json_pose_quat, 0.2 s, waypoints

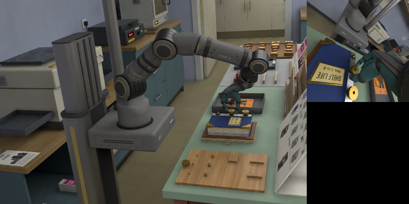R 448 -5 72, 0 0 -100, -90 44 0, 17, tips 13 18 105, 13 60 105, 6 37 62. Base. Camera 635 -1274 588, -34 88 -34, 94 32 -10
{"arm": {"position": [0.448, -0.005, 0.072], "rotation": [0.001, -0.529, 0.849, 0.002], "gripper": 0.017, "thumb": [0.013, 0.018, 0.105], "index": [0.013, 0.060, 0.105], "middle": [0.006, 0.037, 0.062]}, "base": [0.000, 0.000, 0.000]}

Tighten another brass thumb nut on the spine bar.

{"arm": {"position": [0.448, -0.004, 0.072], "rotation": [0.000, -0.526, 0.851, 0.002], "gripper": 0.010, "thumb": [0.013, 0.023, 0.105], "index": [0.013, 0.055, 0.105], "middle": [0.006, 0.037, 0.061]}}
